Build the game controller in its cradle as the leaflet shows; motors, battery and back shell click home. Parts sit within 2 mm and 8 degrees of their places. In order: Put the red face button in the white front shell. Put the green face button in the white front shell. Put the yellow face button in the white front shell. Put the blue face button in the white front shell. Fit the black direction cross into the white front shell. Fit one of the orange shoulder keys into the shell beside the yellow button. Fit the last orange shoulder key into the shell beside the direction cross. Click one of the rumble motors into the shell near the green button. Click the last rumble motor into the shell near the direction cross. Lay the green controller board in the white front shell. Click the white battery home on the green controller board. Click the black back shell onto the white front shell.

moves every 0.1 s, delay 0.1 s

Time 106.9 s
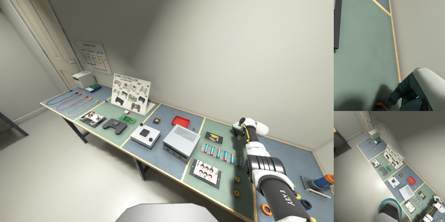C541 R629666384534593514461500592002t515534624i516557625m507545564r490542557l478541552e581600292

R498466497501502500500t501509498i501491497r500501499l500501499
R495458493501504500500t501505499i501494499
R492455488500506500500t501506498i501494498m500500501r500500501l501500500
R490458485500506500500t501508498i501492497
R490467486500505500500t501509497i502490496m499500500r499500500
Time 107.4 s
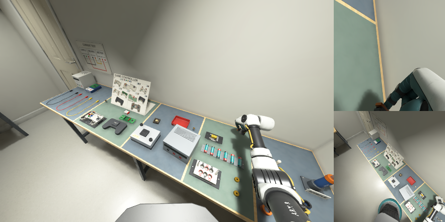C541 R627649381535593513466500594002t515534624i516558626m507545564r490543557l478542551e584606283

R493482492500503500500t501511497i502489496m500500499r500500499
R497493497t501510497i501490497
Rt501506498i501495498
R499498499m500500501
Ri501494498r500500501l500500501
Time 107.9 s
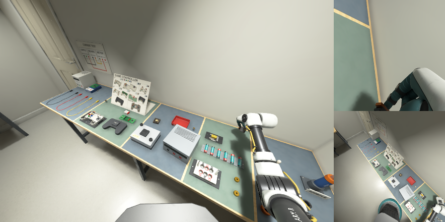C541 R625643378536593512470500595002t515534624i516558625m507545563r490543556l479541551e586609278

Rt501505499 B500502500
B501505499
B503509499
B504513499
B505518498
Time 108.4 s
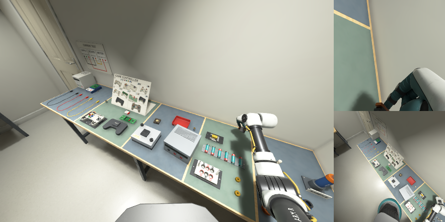C541 R624643379536593512470500595003t515533624i516558625m507545564r490543557l478541552e585609278

B506522497
B508527497
B509530497
B510534496
B511538496
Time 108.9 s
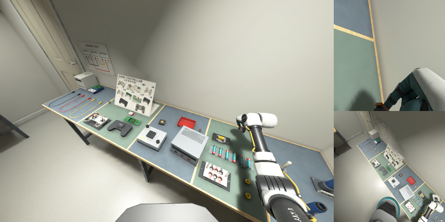C541 R624643379536593512470500595003t515533624i516558625m507545564r490543557l478541552e587609278

B512542496
B513545495
B514549494
B515552494
B516555494
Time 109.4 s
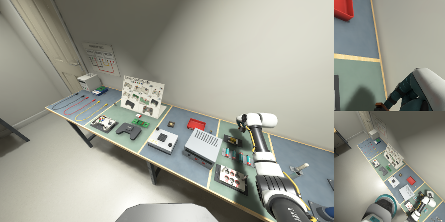C541 R624643379536593512470500595003t515533624i516558625m507545564r490543557l478541552e586609278

B517558494
B518560494
B519563493
B519565493
B520567492
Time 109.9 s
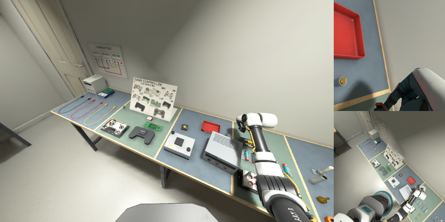C541 R624643379536593512470500595003t515533624i516558625m507545564r490543557l478541552e589609277

B520570492
B521572492
B521574492
B522575492
B522574492
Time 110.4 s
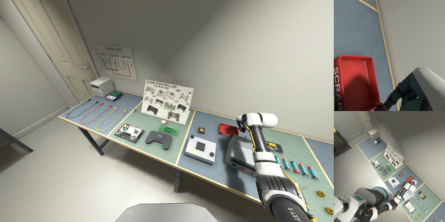C541 R624643379536593512470500595003t515533624i516558625m507545564r490543557l478541552e587609278

B523576492
B523577491
B522577491
B522577492
B523577492
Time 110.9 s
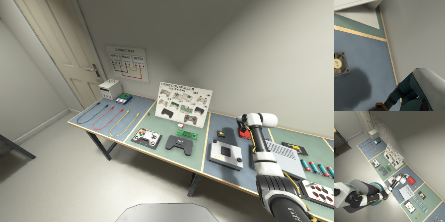C541 R624643378536593512470500595003t515533624i516558625m507545564r490543557l478541552e590609277

B523576492
B522575491
B522575491
B521573492
B521571493
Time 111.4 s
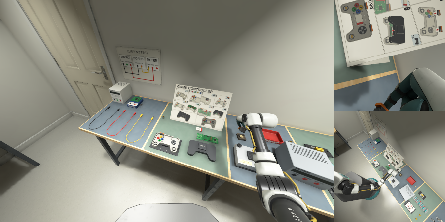C541 R625643378536593512470500595003t515533624i516558625m507545564r490543557l478541552e587609278

Rt501507498i501495499m500500501r500500501 B520570492
B520569492
B520568492
B519565493
B518562493
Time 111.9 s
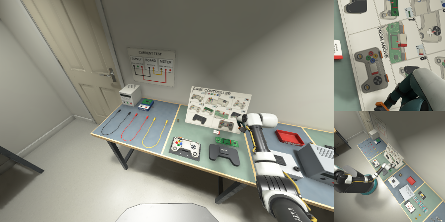C541 R625643379536593512470500595002t515534624i516558626m507545565r490543558l478541552e590609277

B517558494
B517556494
B515553494
B515551494
B513546495
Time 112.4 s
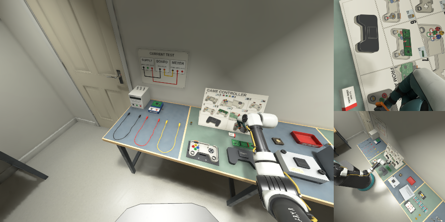C541 R625643378536593512470500595002t515534624i516558626m507545565r490543558l478541552e587609277

B513544496
B511540496
B511536496
B509531496
B508528497
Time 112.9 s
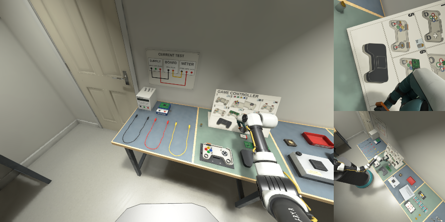C541 R625643378536593512470500595002t515534624i516558626m507545565r490543558l478541552e587609278

B507523497
B506520498
B504515498
B503511499
B502507499
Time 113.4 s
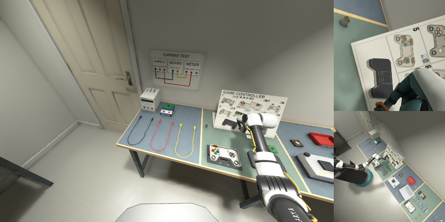C541 R625643378536593512470500595002t515534624i516558626m507545565r490543558l478541552e588609277

hold
hold
R498498497500501500500
R490501488500506500500
R482505478501512500500t500505499i500493498
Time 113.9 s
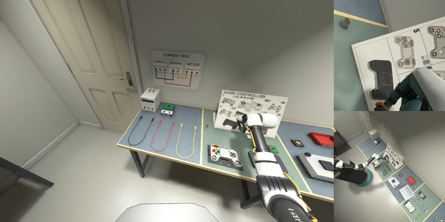C541 R623644377536593511472500596002t515534624i516558626m507545565r490543558l478541552e586610276

R476507470501516500500i501492497
R475506468501517500500t500507498i501491497m500500499r500500499
R475507467501517500500t501510497i501491497r500500498l500500499
R476507468501517500500t502512496i502490496m500500498
R476509468500517500500t502513496i502488496
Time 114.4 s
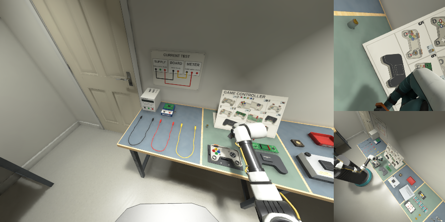C541 R612648361538593502501497600002t515534624i516557625m507545564r490543557l478541551e581621260

R477510470500517499500t502514495i502487495
R481513475500515499500
R486516482500513500500
R492517490500508500500t501513496
R497515497t501508497i502491497r500501499
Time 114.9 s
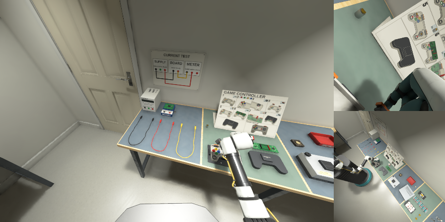C541 R604654350537593494524497597001t515535624i516557625m507545563r490542556l478541551e573628253

R499508500t501505499i501495499
R500502500m500500501r500500501
Rl501500501
Ri501494498m500500502
hold
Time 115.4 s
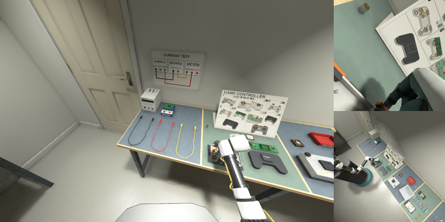C541 R604658350538592494525497597002t515534624i516558626m507545564r490543557l478541552e570629252

hold
hold
R499499501
hold
hold
hold
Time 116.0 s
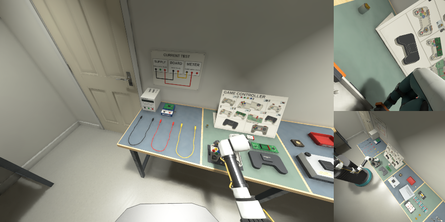C541 R604658351538592494524497597002t515534624i516558626m507545565r490543557l479541552e570629253

R499499499
R498501499
R499502499
R501503500
R502503500
R501503500
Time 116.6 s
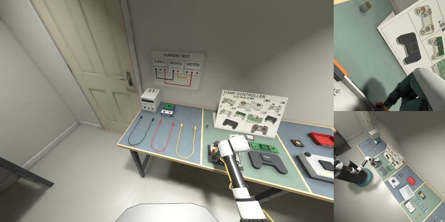C541 R605660350538592494525497597002t515534624i516558626m507545565r490543557l479541552e570629252

R499503499
R498503500
R498503500
R498502500
R499501499
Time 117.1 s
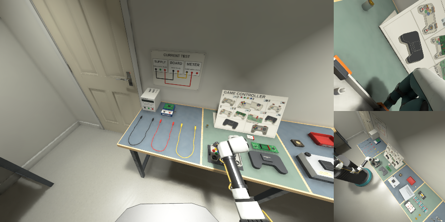C541 R605662350538592494525497597002t516534624i516558626m507545565r490543557l479541552e569629252

R499500499
hold
hold
Rt500505499i500496499
Rt500502500i500499500
R499498500t500499500i500501500
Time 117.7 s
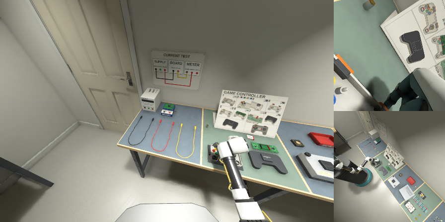C541 R605662350538592494524497597003t515534624i516559626m507545565r490543557l479541552e569629252

Rt500496500i500503500
hold
hold
Rt500500499i499503500m500500502r500498503l500498502
Rt500501500m500501503r500498504l500498504
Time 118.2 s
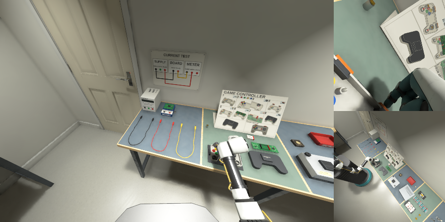C541 R604662350538592494524497597008t515530624i516562626m507545565r490542558l479541553e569629252

Rm499501504r500499504
Rm499498505r500499504l500500503
R499497500r500499504l501500503
Rt500499500i500499499m500499504l501499502
Rr500500502l500500502
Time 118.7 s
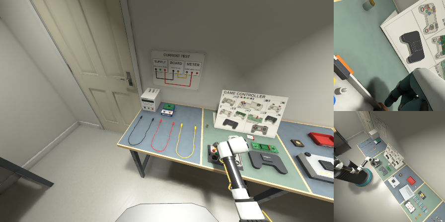C541 R604662350538592494525497597007t515531624i515564626m506543571r490540564l479539558e569629252

Rm500500502
Rl500500501
Rm500500501
R499492499
R499481499
R498472504501502502500
R495469511502507507500
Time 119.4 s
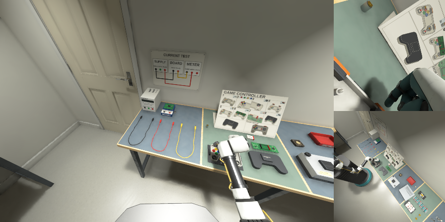C541 R604658350537593494525497597008t515530624i515563625m506543574r490540566l479539559e571629253

R491474519503511511500t500495500i500505500
R488480526504513513500
R485487530504513513500
R484491532505513513500
R485494531506513513500
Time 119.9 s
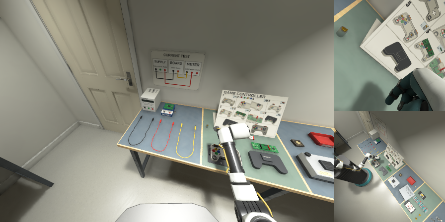C541 R599649361519598494542497591015t515526624i516567625m506543574r490540566l479539559e568626266

R485496530507514513500
R485497530508514512500
R484499530509513511500
R484500530509513511500
R484502529509513511500
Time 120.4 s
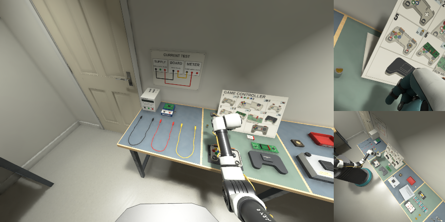C541 R590648378495600506564499577015t515525624i516568625m506543574r490540566l479539559e559620281

R484504528510513510500
R484508527510513509500
R485511526511513509500
R486514524511513508500
R489516518510512507500
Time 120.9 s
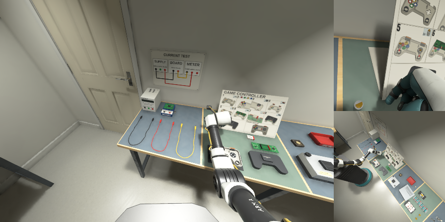C541 R583652393481595525580500560015t515525624i516568625m506543574r490540566l479539559e553616288

R493516510508510505500
R496513503506506504500
hold
R500499499
hold
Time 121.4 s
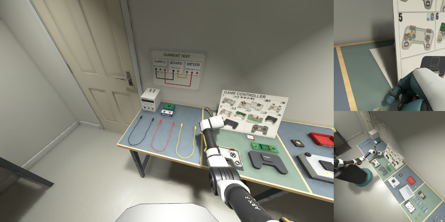C541 R580659398478590537586500551015t515525624i516568625m506543574r490540566l479539559e551616289

hold
R498504502
R497509505
R495510506
R496508505
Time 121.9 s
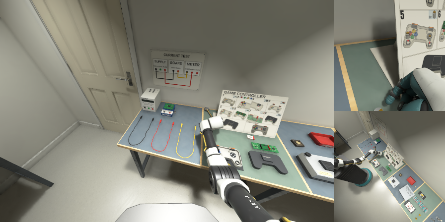C541 R580661399478590537586501551015t515525624i516568625m506543574r490540566l479539559e550615290

R497504503
R498502501
R498499500
hold
hold
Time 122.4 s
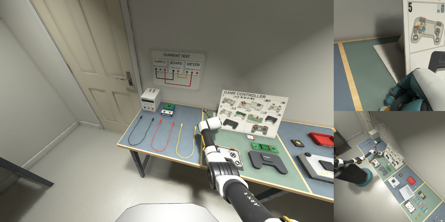C541 R579664401478590537586500551015t515525624i516568625m506543574r490540566l479539559e549613292

Rt500505500i500497500
hold
R499498499500501500500t500505500i500497500
Rt500504500i500496500
Rt500504500
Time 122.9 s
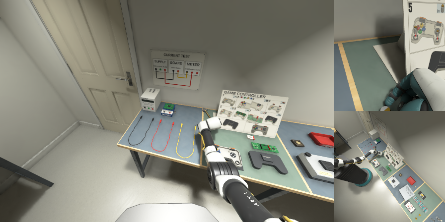C541 R579664401478590537587500550009t515530624i516565625m506543574r490540566l479539559e549613292

Rt500504500i500496500
Rt500499500i500498500
Rt501512496i502488496m500500499r500500499l500500499
Rt502524490i504477490m500500497r500500497l501500498
Rt504534484i506469484l501500497
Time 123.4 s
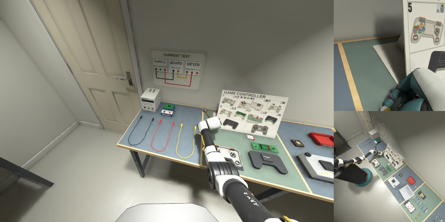C541 R579664401478590537587501550003t515534624i517561625m506544573r490540564l479539558e549613292

Ri505470485m500500497r500500497
Rm500500497r500500497l501500497
Ri506470485m500500497
Rm500500497r500500497l500501498
Rm500500497r500500497l500500498
hold
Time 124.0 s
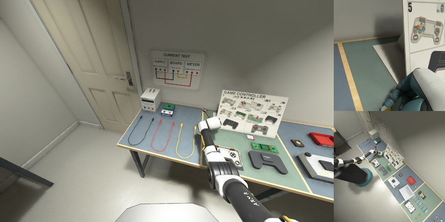C541 R579664401478590537587500550002t515535624i516561625m506544568r491540560l479539554e549613292

R499492499m500500497r499501498l500501498
R499481499
R499471493500498500500
R499466482500494500500m500501498r500501499l500501499
R497468469500491500500
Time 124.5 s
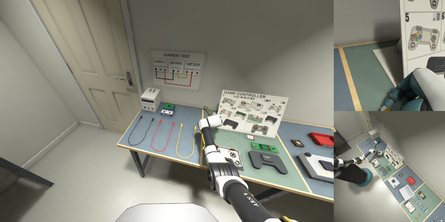C541 R579658400478590537586500551002t515535624i516561625m507544565r490541557l479540552e550614291

R496473458500489500500
R494481450500488500500r500502499l500501499
R494487446500488500500
R494491445499488500500
R494494444499488500500
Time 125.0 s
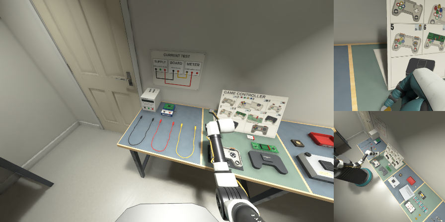C541 R576646377471590532575500567003t515535624i516561625m507545563r490543556l478542551e559628266

R494497445500488500500
R494500444500487500500
R494503445500488500500
R494507448499488501500
R494511454499489501500
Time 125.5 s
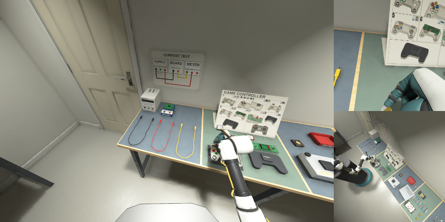C541 R574646352467591526561499580003t515535624i516561625m507545563r490543556l478542551e571630244

R495516464500490501500
R496519476500493500500
R498519488
R499515497
R499509500
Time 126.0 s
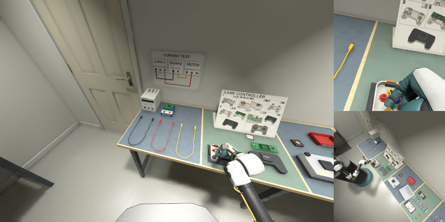C541 R571654336463591521549500587003t515535624i516561625m507545563r490543556l478542551e581625225

R499502501
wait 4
R499499501
hold
hold
hold
R498500500
R498502500
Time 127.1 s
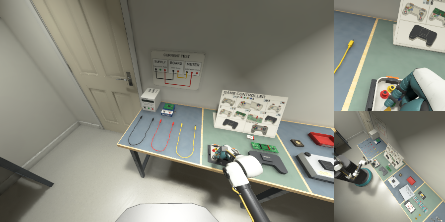C541 R572657336463591521549500587003t515535624i516561625m507545563r490543556l478542551e580626224

R498504501
R499504501501500499500
R499504500
R499504500
R499503500
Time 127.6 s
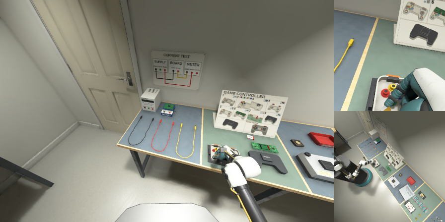C541 R571659336464591521549499587003t515535624i516561625m507545563r490543556l478542551e578626224

R499502500
hold
hold
R499503500
R500506500
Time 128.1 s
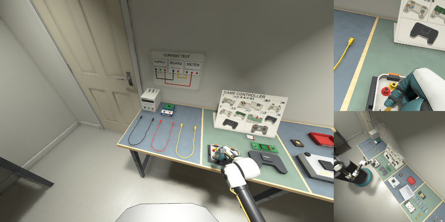C541 R571660336464591522549499587003t515535624i516561625m507545563r490543556l478542551e577627224

R501509499
R501512499
hold
hold
R499504500
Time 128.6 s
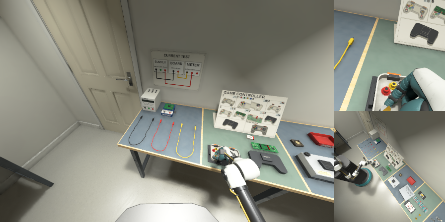C541 R572661337463590523549498587003t516535624i516560625m507545563r490543556l478542551e578627224

R498498501t502525490i505477490
R498497501t500509497i501491497
Rt500499500i500501500
Rt501497500i500503500
Rt501497500i500503500
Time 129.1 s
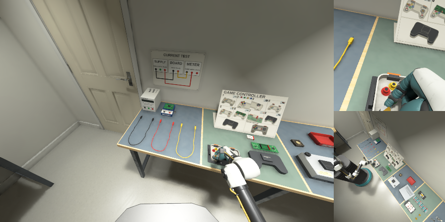C541 R571660336463591521549499587005t516533624i515561625m507545563r490543556l478542551e577627224

R499498501i500502500
hold
R500498501t500497500m500499503r500498502l500499502
Rt499497500m500498504r500499504l500499503
Ri500501500m500499507r500497505l501498506
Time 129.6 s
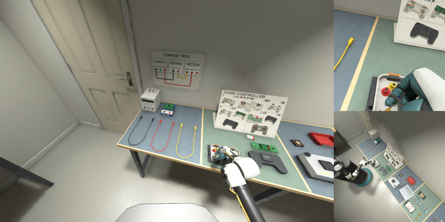C541 R572660336464591521549499587010t517529624i515565625m507544565r490542557l478541552e577627224

R499498500r500499506l500499503
Rm500500503
Rm500500502r500501503l500500502
Rm500500502r500500502
R499493500r500500502
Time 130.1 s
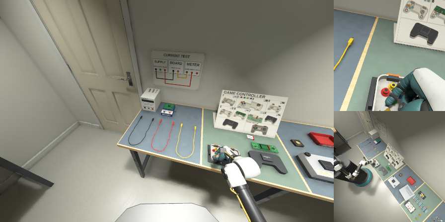C541 R572660336464591521549499587012t516528624i515566625m507543571r490541564l478540557e577627224

R499481500m500500502l500500502
R500467503500499500500m499500502
R503456508500497500500t499500501r500500501
R507453518500496500500t499498501i499502501l501499501
R513456529500495500500m500501501
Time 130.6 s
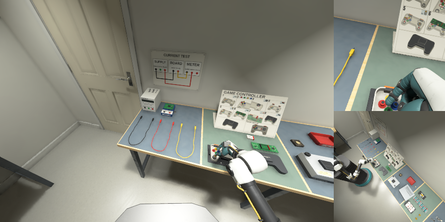C541 R573646338463591521547499588012t515527624i515566625m506543573r490540566l478540559e585623227

R516462538499494500500t500498500i500502500
R519467543499494500500
R517470541500495500500
R515474534501496500500
R510479524501497500500
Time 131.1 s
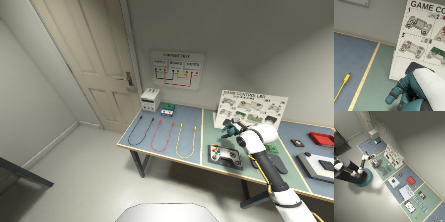C541 R581629357461591516538500592016t515525625i515568625m506544574r490540566l479539560e595615248

hold
R500496502
hold
hold
hold
